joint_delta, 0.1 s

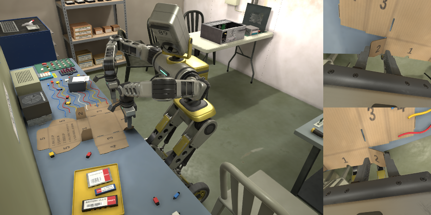R joints 102 60 -103 129 -85 79 -108, 340 -193 69, 1 9 -100, -7 -99 -9, 35. L joints 118 27 -120 119 -73 60 -101, 349 65 69, -1 -9 -100, -5 -99 9, 36. Torso joints 271. Base. Camera 654 999 815, -39 -73 -56, -89 46 1

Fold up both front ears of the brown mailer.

R487491520494525448495498 L487497521491515454491497 T498 B500500500
